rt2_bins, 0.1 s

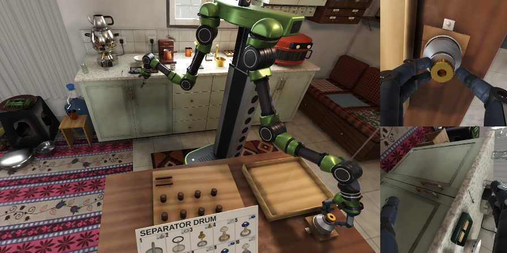R 445 -648 152, 50 -60 -62, 40 -47 79, 126, tips 0 -75 146, 12 74 147, -12 74 147. L 101 845 111, 0 0 -100, 18 98 0, 34, tips 0 26 145, 12 -25 147, -12 -25 147. Base. Camera 862 848 902, -43 -64 -64, -86 51 6

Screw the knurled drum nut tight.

0 128 128 128 128 128 128 0 128 128 128 128 128 128 128 128 128 128 128 128 128 128 128 185 128 128 128 128 128 128 128 128 128 128 128 128
